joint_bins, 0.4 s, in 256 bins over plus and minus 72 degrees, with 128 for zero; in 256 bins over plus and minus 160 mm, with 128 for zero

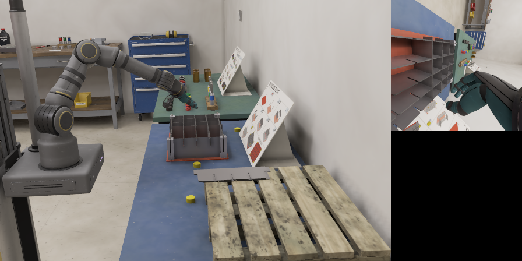R joints -62 36 -40 93 -82 -33 23, 550 347 984, 74 8 -67, -15 99 -4, 18, tips 13 24 105, 20 55 105, 5 54 105. Torso joints 532. Base. Camera 493 -1344 1444, 3 95 -32, 100 -5 -3

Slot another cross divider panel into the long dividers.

135 114 115 158 131 106 59 58 128 128 128 128 128 128 128 128 128 128 128 128 128
